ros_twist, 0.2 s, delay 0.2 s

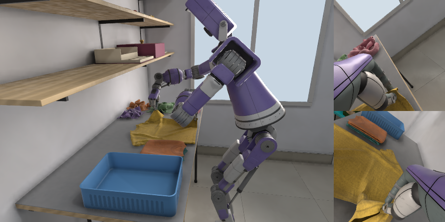R 522 -229 105, 0 0 -100, 18 98 0, 0, tips 16 41 123, 16 55 124, 7 45 63, -10 43 56. L 239 -182 59, 0 0 -100, 5 100 0, 0, tips 16 -39 122, 17 -54 123, 6 -45 63, -10 -43 56. Base. Camera 130 1168 569, 21 -93 -32, -98 -21 -3

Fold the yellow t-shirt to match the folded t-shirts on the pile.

right_twist: {linear: {x: 0.031, y: 0.161, z: 0.051}, angular: {x: 0.00, y: 0.00, z: 0.04}}
right_gripper: {position: 0.000}
right_thumb: {thumb_x: 0.000, thumb_y: 0.000, thumb_z: 0.000}
right_index: {index_x: 0.000, index_y: 0.000, index_z: 0.000}
right_middle: {middle_x: 0.000, middle_y: 0.000, middle_z: 0.000}
right_ring: {ring_x: 0.000, ring_y: 0.000, ring_z: 0.000}
left_twist: {linear: {x: 0.005, y: 0.068, z: 0.025}, angular: {x: 0.00, y: 0.00, z: 0.00}}
left_gripper: {position: 0.000}
left_thumb: {thumb_x: 0.000, thumb_y: 0.000, thumb_z: 0.000}
left_index: {index_x: 0.000, index_y: 0.000, index_z: 0.000}
left_middle: {middle_x: 0.000, middle_y: 0.000, middle_z: 0.000}
left_ring: {ring_x: 0.000, ring_y: 0.000, ring_z: 0.000}
cmd_vel: {linear: {x: 0.000, y: 0.000}, angular: {z: 0.00}}
